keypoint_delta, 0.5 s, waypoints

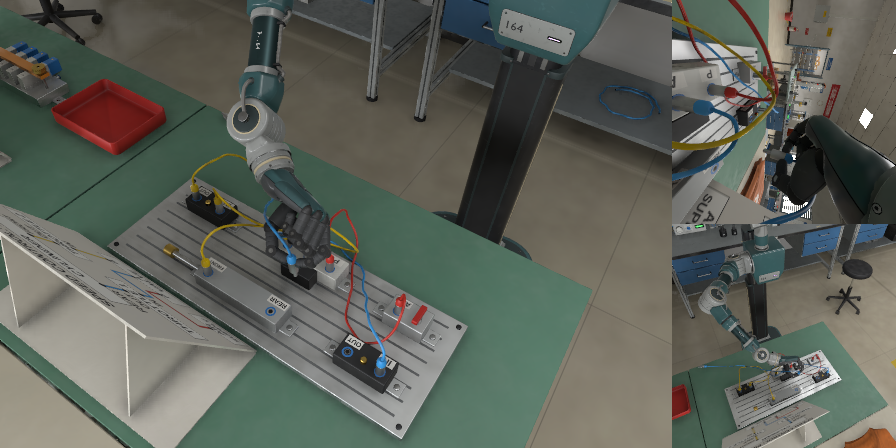R -46 636 474, -22 53 -82, 94 -11 -33, 3, tips 19 34 107, 19 57 108, 6 45 62, -10 43 55, -22 42 51. Base. Camera 782, 2 75 66, 100 -3 0

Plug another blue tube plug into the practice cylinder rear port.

R462557489510485487502489494t499506497i501494497m500500500r500500500l500500500 B500500500
